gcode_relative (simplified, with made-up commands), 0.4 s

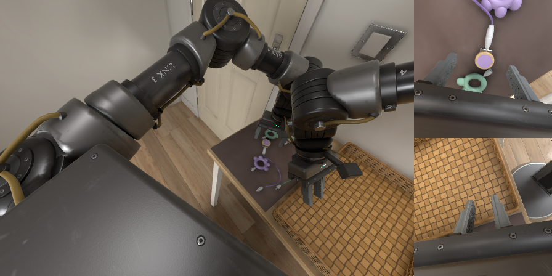R 371 -122 120, -28 -48 -83, -86 50 0, 29. L 569 38 34, 0 0 -100, -12 99 0, 87. Base. Camera 113 42 533, 51 33 -79, 55 -84 0

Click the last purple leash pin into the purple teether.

T1 G91 G1 X-12.3 Y-8.4 Z0.0 A-0.1 B0.2 C-37.8 S28.9
T2 G91 G1 X-38.0 Y-13.4 Z9.3 A0.0 B0.0 C-14.8 S87.4
